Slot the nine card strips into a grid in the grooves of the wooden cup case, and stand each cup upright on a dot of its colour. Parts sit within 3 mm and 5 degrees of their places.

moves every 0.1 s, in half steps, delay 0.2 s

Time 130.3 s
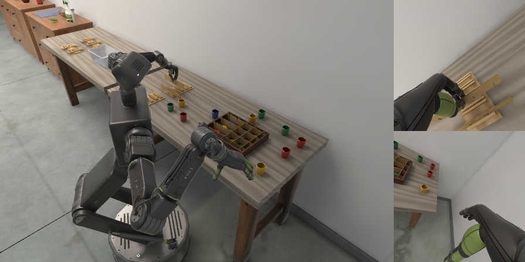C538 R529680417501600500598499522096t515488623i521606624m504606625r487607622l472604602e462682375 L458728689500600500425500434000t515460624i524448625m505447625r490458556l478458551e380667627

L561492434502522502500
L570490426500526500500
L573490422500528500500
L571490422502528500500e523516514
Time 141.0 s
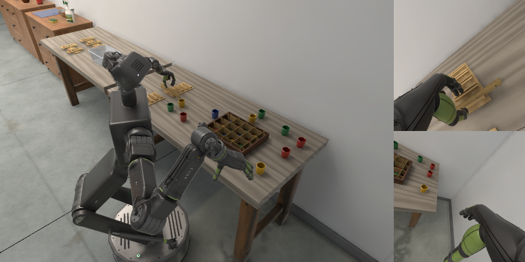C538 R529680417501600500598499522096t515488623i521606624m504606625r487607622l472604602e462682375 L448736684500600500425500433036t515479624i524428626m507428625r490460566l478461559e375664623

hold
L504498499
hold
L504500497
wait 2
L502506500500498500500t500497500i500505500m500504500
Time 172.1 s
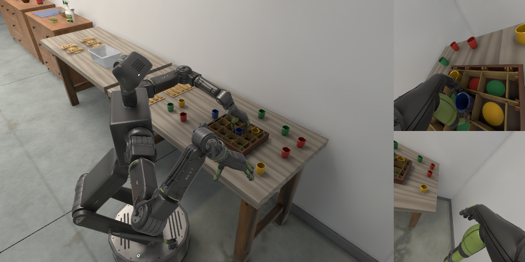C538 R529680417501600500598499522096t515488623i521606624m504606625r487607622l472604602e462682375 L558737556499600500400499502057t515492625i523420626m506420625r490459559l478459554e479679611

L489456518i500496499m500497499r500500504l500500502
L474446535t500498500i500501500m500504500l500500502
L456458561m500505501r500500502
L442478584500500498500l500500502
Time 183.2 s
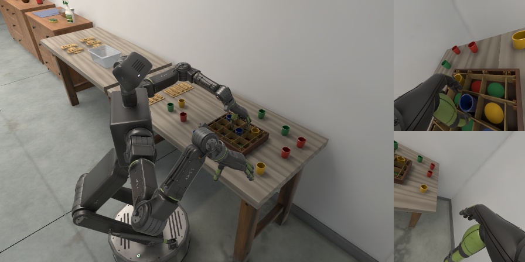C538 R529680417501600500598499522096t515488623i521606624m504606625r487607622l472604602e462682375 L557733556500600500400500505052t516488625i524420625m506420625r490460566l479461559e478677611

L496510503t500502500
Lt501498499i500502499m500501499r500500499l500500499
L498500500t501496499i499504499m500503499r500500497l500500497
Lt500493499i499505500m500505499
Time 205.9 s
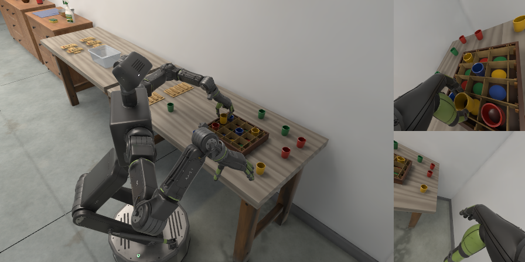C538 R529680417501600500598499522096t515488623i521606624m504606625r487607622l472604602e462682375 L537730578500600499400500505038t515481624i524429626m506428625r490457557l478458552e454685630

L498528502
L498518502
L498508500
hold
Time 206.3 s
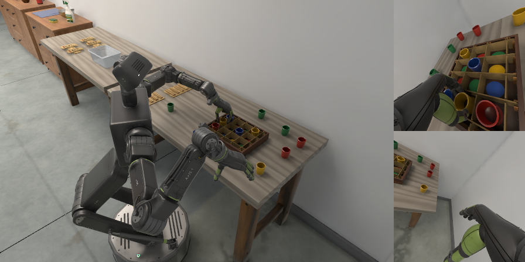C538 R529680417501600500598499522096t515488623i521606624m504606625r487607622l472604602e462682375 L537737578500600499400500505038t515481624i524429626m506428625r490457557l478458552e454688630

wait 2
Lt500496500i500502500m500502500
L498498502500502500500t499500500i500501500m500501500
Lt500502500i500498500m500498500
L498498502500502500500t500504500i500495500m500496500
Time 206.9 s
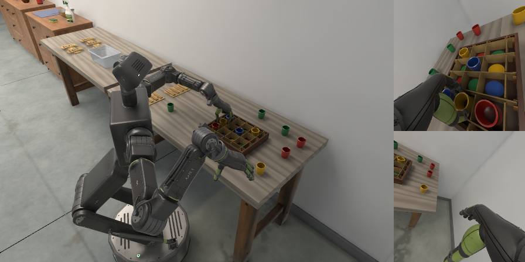C538 R529680417501600500598499522096t515488623i521606624m504606625r487607622l472604602e462682375 L537737578500600499400500505038t515481625i524429626m506428625r490457557l478458552e454688630

Lt501510500i500487500m500489500r500500502l500500501
L498496500500502500500t500518500i500480500m500481500r500502504l501502503
L498486500t500514500r500501504l500501503e498490502
L494472503t500507499r500499504l501502505e498480502
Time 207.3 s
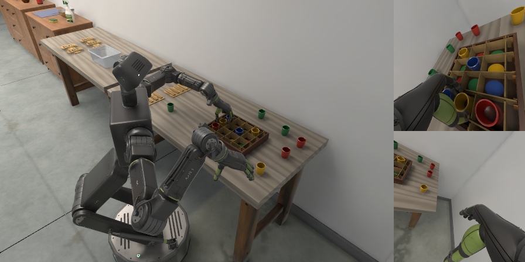C538 R529680417501600500598499522096t515488623i521606624m504606625r487607622l472604602e462682375 L537737578499600499400500506054t515489625i524420626m506420625r490458558l478459552e453688630

L480458514500502500500r500501505
L460450526500506500500l501501504
L435462542500510500500l500500502
L417478558500512500500
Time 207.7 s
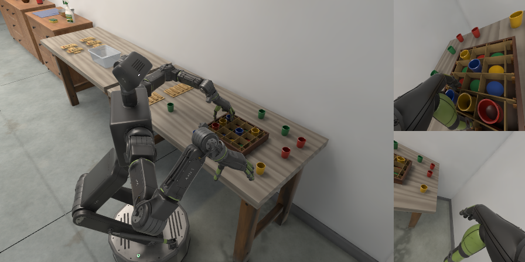C538 R529680417501600500598499522096t515488623i521606624m504606625r487607622l472604602e462682375 L534731580499600500400499508077t515499624i524407626m506407625r490459564l479461558e449684632

L410490565500514500500
L410490565500516500500
L412492567498516500500
L415494568498516500500
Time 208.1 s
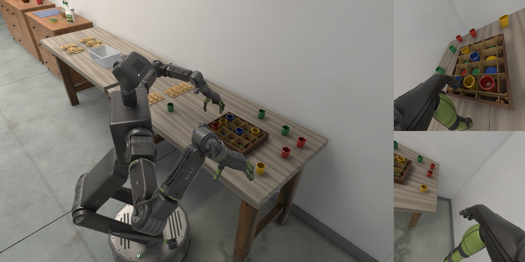C538 R529680417501600500598499522096t515488623i521606624m504606625r487607622l472604602e462682375 L517726593500600500402500518077t515499624i524407626m506407625r490460566l478461559e425682638

L415496568500516500500
L412498565500518502500
L407500558500518502500
L404502552500518500500e401494467
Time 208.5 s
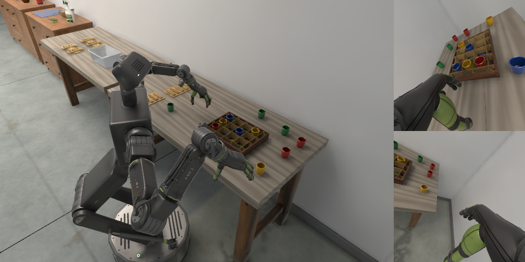C538 R529680417501600500598499522096t515488623i521606624m504606625r487607622l472604602e462682375 L498725608500600500404501529077t515499624i524407626m506407625r490460566l478461559e400679636

L403506546500516500500e405500460
L402506544500516500500
L400508543500516502500
L402510540500516502500
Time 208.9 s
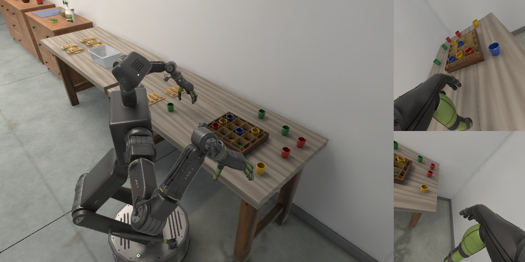C538 R529680417501600500598499522096t515488623i521606624m504606625r487607622l472604602e462682375 L477726619501600500409501541077t515499624i524407626m506407625r490460566l478461559e378678627

L411510536500514500500
L424510532500512500500
L451514521500510502500
L477518510
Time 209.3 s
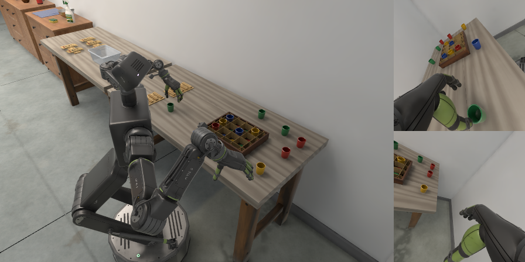C538 R529680417501600500598499522096t515488623i521606624m504606625r487607622l472604602e462682375 L456728627501600500414501550077t515499624i524407626m506407625r490460566l478461559e365678618

L494512503
hold
hold
hold
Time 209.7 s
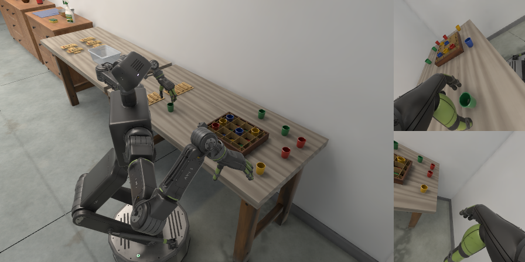C538 R529680417501600500598499522096t515488623i521606624m504606625r487607622l472604602e462682375 L451731630500600500415500553077t515499624i524407626m506407625r490460566l478461559e364678616

hold
hold
L506500501
hold
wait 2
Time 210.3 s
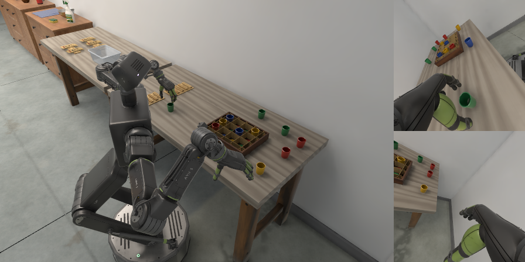C538 R529680417501600500598499522096t515488623i521606624m504606625r487607622l472604602e462682375 L451731629500600500415500553077t515499624i524407626m506407625r490460566l478461559e364678617

L508508499t500487500i500509499m500511500
L514520498t500486500i500510499m500512500
L518532497t500487500i500511500m500512500e510508510
L520538496t500489500i500513500m500512500e510510512
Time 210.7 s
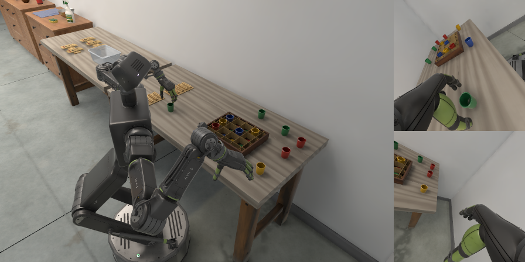C538 R529680417501600500598499522096t515488623i521606624m504606625r487607622l472604602e462682375 L452732629500600500415500553065t515493624i524412625m506413625r490460566l478461559e365678618

L514534498t500491500i500513500m500511500
L504526499t500501500i500501500m500501500
L500514500t500496499i499501499m500502499r500500499l500500499
Lt501494499i499501500r500500497l501500497
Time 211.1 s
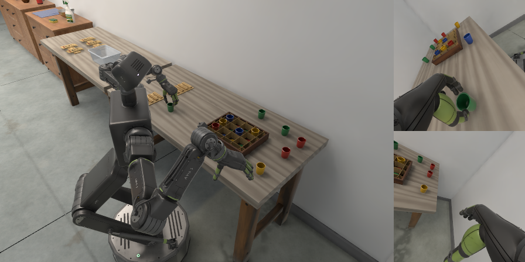C538 R529680417501600500598499522096t515488623i521606624m504606625r487607622l472604602e462682375 L455740629500600500415500553039t515481624i524426625m506427625r490460566l478461559e367680619

L502500500t500493499i499503500m500504499
Li500503500r500500497l501499497
Lt500495500i500504500m500504500r500500497l501500498
Ll500500498
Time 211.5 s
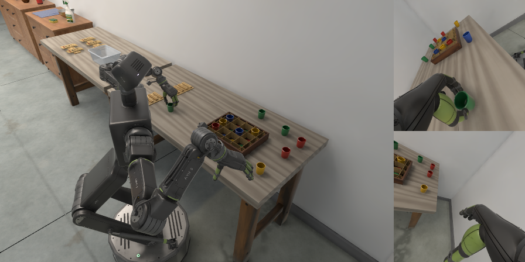C538 R529680417501600500598499522096t515488623i521606624m504606625r487607622l472604602e462682375 L455741629500600500415500553038t515479624i523425625m506427625r490460563l479461557e367680620

L502498500t500494499r500500497l500500498
L502490500t501492499m500504499r500499498
L500480500i500504499r500499498l500499498
L500460502
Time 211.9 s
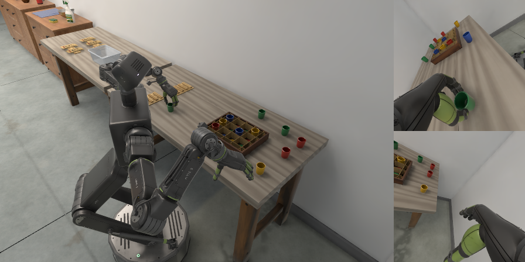C538 R529680417501600500598499522096t515488623i521606624m504606625r487607622l472604602e462682375 L455741628500600500415500553038t515479624i524426626m506427625r490460560l479460554e367680619

L502442502
L502436500r499499499l500499499
L502438500
L502454500500500500500
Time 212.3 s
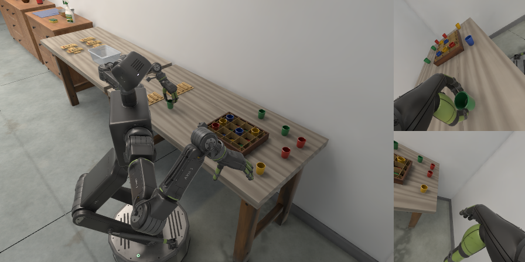C538 R529680417501600500598499522096t515488623i521606624m504606625r487607622l472604602e462682375 L455731629500600500415500553037t515479624i524427625m506428625r490459558l479460552e366679619

L502472500
L502486500
hold
hold
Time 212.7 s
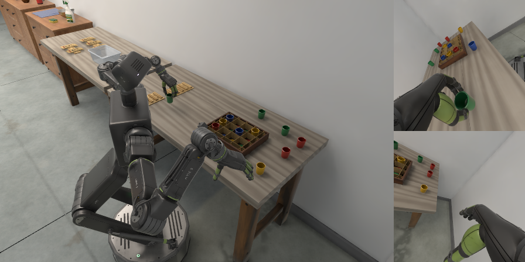C538 R529680417501600500598499522096t515488623i521606624m504606625r487607622l472604602e462682375 L455722628500600500415500553037t515479624i524427625m506428625r490458557l478459552e366678619

L502500502
L504500501
L513498496500498500500
L526496489
L547492477500494500500
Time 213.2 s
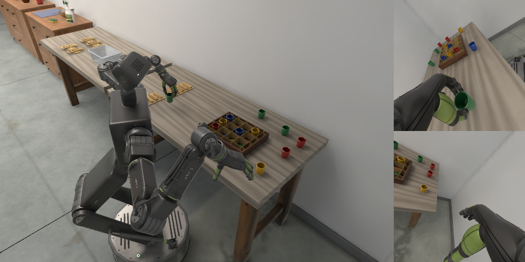C538 R529680417501600500598499522096t515488623i521606624m504606625r487607622l472604602e462682375 L455722628500600500415500553037t515479624i524427625m506428625r490458557l478459552e367678619

L569490467500492500500e543502533
L586488460500490500500
L595486454500488500500
L597488450500488500500
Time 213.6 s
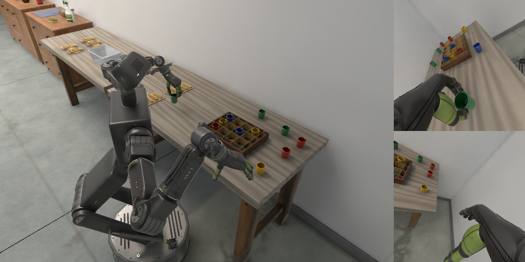C538 R529680417501600500598499522096t515488623i521606624m504606625r487607622l472604602e462682375 L467721623500600500413500549037t515479624i524427625m506428625r490458557l478459552e376678626

L596488446500488500500
L594490444500486500500
L593492440500486500500
L588494435500486500500
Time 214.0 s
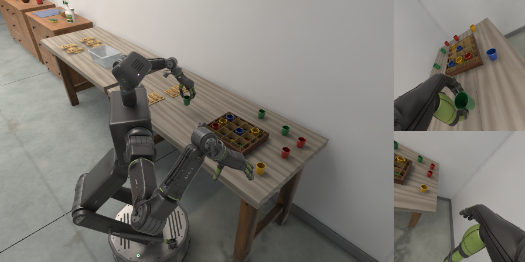C538 R529680417501600500598499522096t515488623i521606624m504606625r487607622l472604602e462682375 L488718611500600500409500541037t515479624i524427625m506428625r490458557l478459552e396678635

L583494430500486498500
L576496423500486498500
L569498418500486500500e611506498
L564500413500486500500e612498490
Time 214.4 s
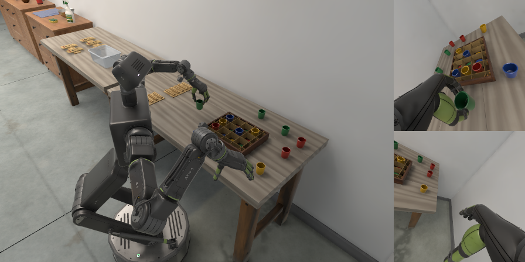C538 R529680417501600500598499522096t515488623i521606624m504606625r487607622l472604602e462682375 L507717596500600500405500531037t515479624i524427625m506428625r490458557l478459552e420681638

L559500410500486498500e612500478
L557502410500486498500
L559502412500488500500
L564504415500488500500
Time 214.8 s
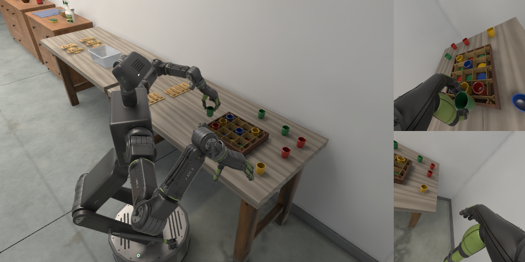C538 R529680417501600500598499522096t515488623i521606624m504606625r487607622l472604602e462682375 L520717576500600500402500521037t515479624i524427625m506428625r490458557l478459552e445681634

L568504417500490498500
L571504418500490498500e598494434
L571504422500490500500
L572500424500492498500
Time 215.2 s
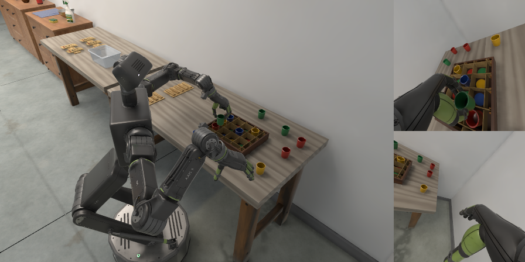C538 R529680417501600500598499522096t515488623i521606624m504606625r487607622l472604602e462682375 L535719557500600500401500513037t515479624i524427625m506428625r490458557l478459552e468681621

L570504424500492498500
L563510434500492498500
L551516446500494498500
L531522468
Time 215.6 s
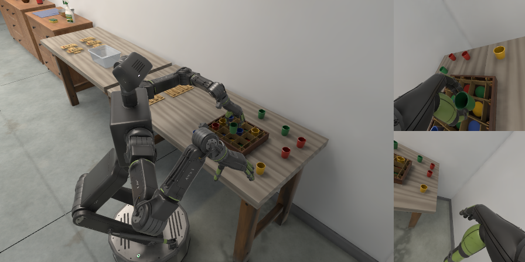C538 R529680417501600500598499522096t515488623i521606624m504606625r487607622l472604602e462682375 L551720540500600500400500506037t515479624i524427625m506428625r490458557l478459552e484682603

L510524490
L500514502
hold
hold
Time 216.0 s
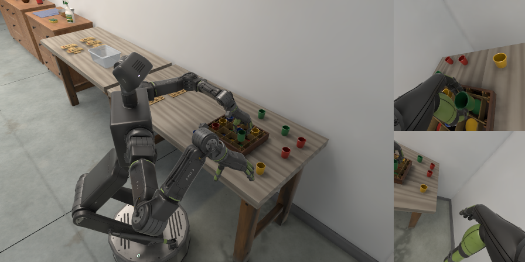C538 R529680417501600500598499522096t515488623i521606624m504606625r487607622l472604602e462682375 L557725534500600500400500505037t515479624i524427625m506428625r490458557l478459552e487684598

hold
hold
hold
L494496503
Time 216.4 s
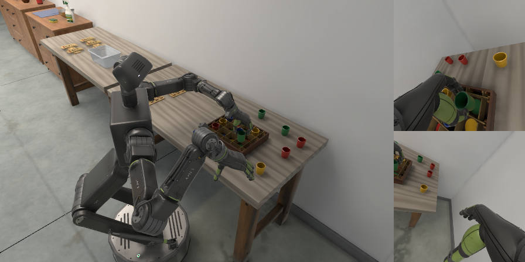C538 R529680417501600500598499522096t515488623i521606624m504606625r487607622l472604602e462682375 L557725534500600500400500505037t515479624i524427625m506428625r490458557l478459552e487684598

hold
hold
L496496501
hold
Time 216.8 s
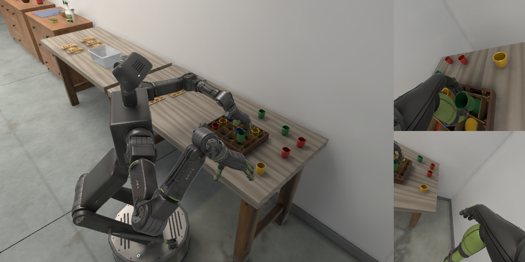C538 R529680417501600500598499522096t515488623i521606624m504606625r487607622l472604602e462682375 L557725534500600500400500505037t515479624i524427625m506428625r490458557l478459552e487684599

hold
L498506502500500502500
L501514504
L503526504500498502500e501510496
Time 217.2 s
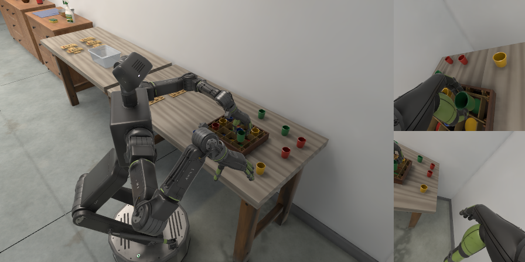C538 R529680417501600500598499522096t515488623i521606624m504606625r487607622l472604602e462682375 L557726534500600500400500505037t515479624i524427625m506428625r490458557l478459552e487684599

L505536503e501510496
L502540502
L498536500
L496526501
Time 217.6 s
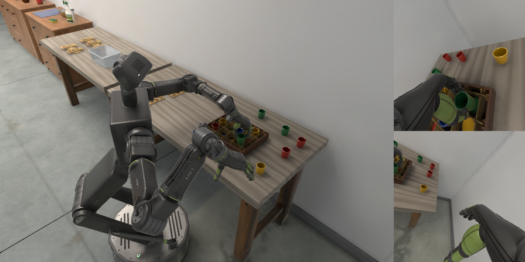C538 R529680417501600500598499522096t515488623i521606624m504606625r487607622l472604602e462682375 L558733534499600500400499504037t515479624i524427625m506428625r490458557l478459552e487687598

L496518501
L498508502
L498500502
hold
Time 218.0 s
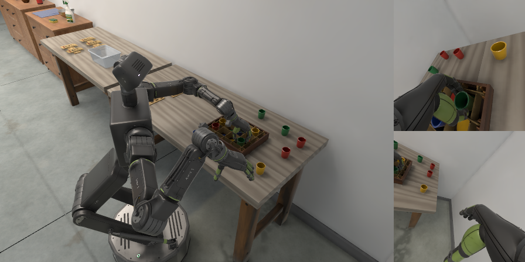C538 R529680417501600500598499522096t515488623i521606624m504606625r487607622l472604602e462682375 L557738534499600500400499504037t515479624i524427625m506428625r490458557l478459552e487690598

hold
Lt501496500i499502500m500502500
L498498502500502500500t500499500i500500501m500501500
Lt500502500i500498500m500498500
L498500502500502500500t500504500i500496500m500495500
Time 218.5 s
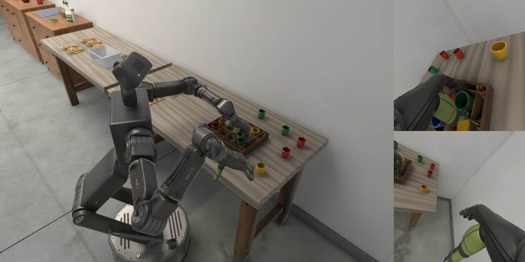C538 R529680417501600500598499522096t515488623i521606624m504606625r487607622l472604602e462682375 L557738534499600500400499504038t515480625i524426626m506428625r490458557l478459552e487690598

Lt500510500i500489500m500488500r500500502l500500502
L498496500500502500500t500519500i500482500m500476500r501502503l501502503
L498486500i500479499m500474499r500501506l501503503
L498476502i501478498m500476498l500501502
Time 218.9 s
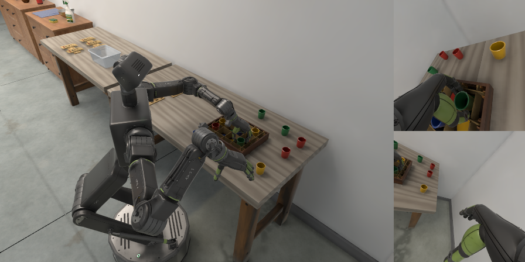C538 R529680417501600500598499522096t515488623i521606624m504606625r487607622l472604602e462682375 L557738534499600500400499506053t516489625i523421626m506420625r490459559l478459554e487690598

L491458506500504500500t500503499i500492499m500495499r500500504l500500502
L477448510500510500500i500502500m500505501l500500502
L458458516498522500500t500499500i500505501m500508502r500500502
L443478523498532500500i500504501l501500502
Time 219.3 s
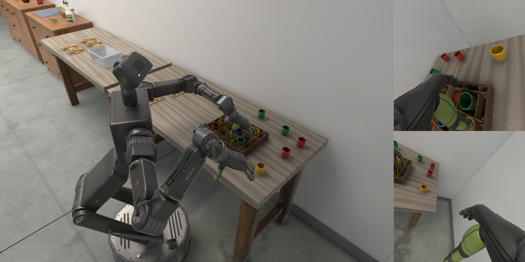C538 R530680417501600500598499522096t515488623i521606624m504606625r487607622l472604602e462682375 L555730535499600500400499509082t515500624i524403625m506401624r490460564l478461556e486686601

L436490526500536500500r500500501e457492557
L433492524500538500500m500501500l501500502
L433492522500538500500
L435494522498538500500l500500501
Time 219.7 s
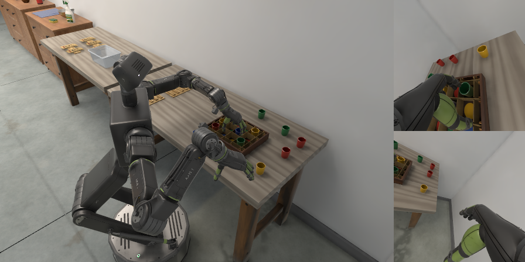C538 R529680417501600500598499522096t515488623i521606624m504606625r487607622l472604602e462682375 L542727540499600500406499535077t515499624i524407626m506407625r490460566l479461558e477685613

L435496522498538500500
L435498522500536500500
L436498520500536500500
L438498519500538500500
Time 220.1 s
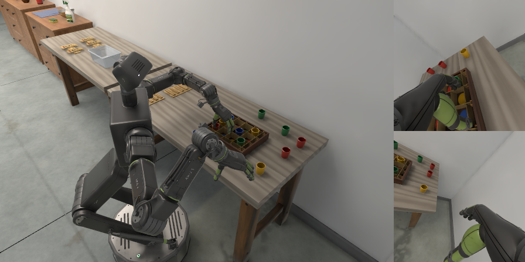C538 R529680417501600500598499522096t515488623i521606624m504606625r487607622l472604602e462682375 L528726545500600500420500560077t515499624i524407626m506407625r490460566l479461559e466686622

L439500521500538502500
L437502522498538502500
L437504522498538500500
L437504522500538500500
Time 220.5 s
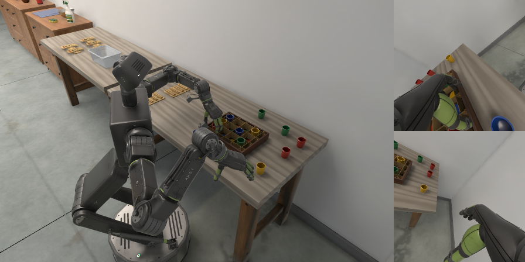C538 R529680417501600500598499522096t515488623i521606624m504606625r487607622l472604602e462682375 L515726549500600500440500580077t515499624i524407626m506407625r490460566l479461559e456687629

L435504522500536500500
L435506522500536500500
L445506520500534500500
L456506516500530500500e473494509
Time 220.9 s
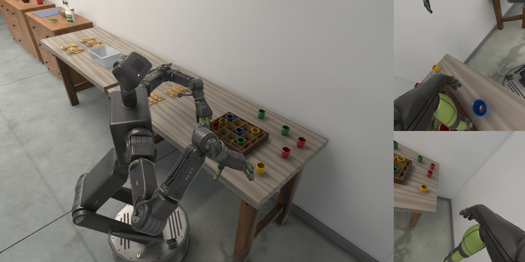C538 R529680417501600500598499522096t515488623i521606624m504606625r487607622l472604602e462682375 L501728554501600500464500593077t515499624i524407626m506407625r490460566l479461559e445688633

L472512511
L485514507500506502500
L492510503
hold
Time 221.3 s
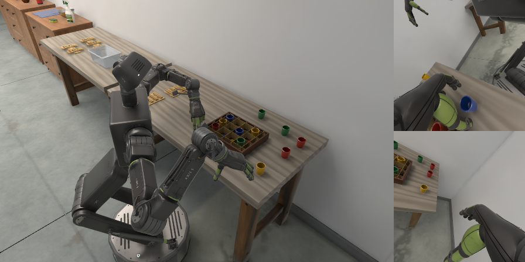C538 R529680417501600500598499522096t515488623i521606624m504606625r487607622l472604602e462682375 L494730556500600500478500598077t515499624i524407626m506407625r490460566l479461559e440687635

hold
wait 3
L502500502
hold
L500500500
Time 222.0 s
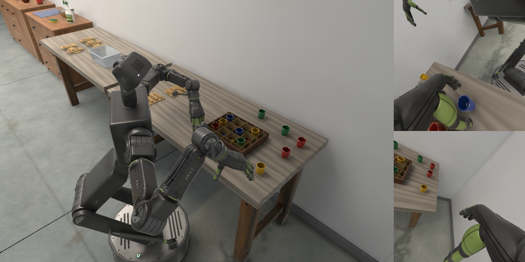C538 R529680417501600500598499522096t515488623i521606624m504606625r487607622l472604602e462682375 L494731556500600500478500598077t515499624i524407626m506407625r490460566l479461559e440687635

hold
hold
L504508499t500494500i500505500m500506500
L510518498t500488500i500511500m500512500
L515530495t500488500i500511500m500512500
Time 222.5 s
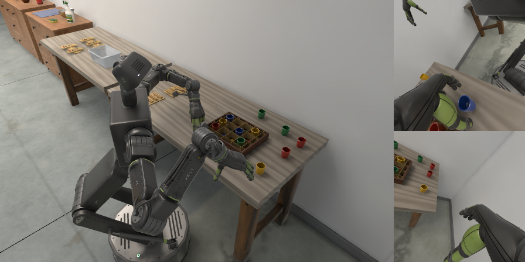C538 R529680417501600500598499522096t515488623i521606624m504606625r487607622l472604602e462682375 L494731556500600500478500598077t515499624i524407626m506407625r490460566l479461559e441688635

L515540495t500489500i500511500m500512500
L510536498498498498500t500490500i500511500m500512500
L502526502t500491500i500511500m500507500
L498512502t500493500i500506500m500505500
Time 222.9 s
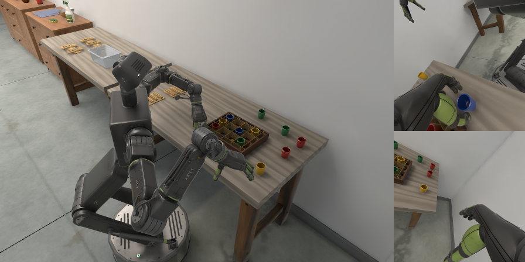C538 R529680417501600500598499522096t515488623i521606624m504606625r487607622l472604602e462682375 L498738555500600500478500598049t515485625i524421626m506422625r490460566l479461559e443691634

L498504500t500501500i500501500m500501500
Lt500497499i500503499m500503499r500500499l500500499
Lt501495499i500504499m500503499r500500497l501500497
Lt501492499i500505499m500505499
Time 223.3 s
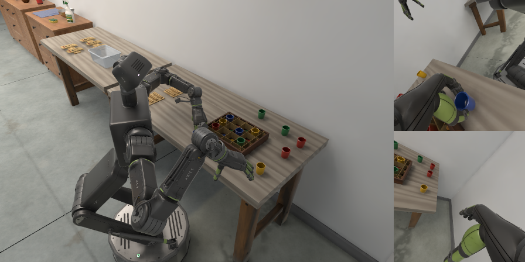C538 R529680417501600500598499522096t515488623i521606624m504606625r487607622l472604602e462682375 L498741555501600499477501597039t515482625i524427626m506427626r490460566l479461559e443692634

Lr500500497l501499497
L498496502r500500497l500500498
L498490502m500503499l500500498
L500478502r500500497l500500498
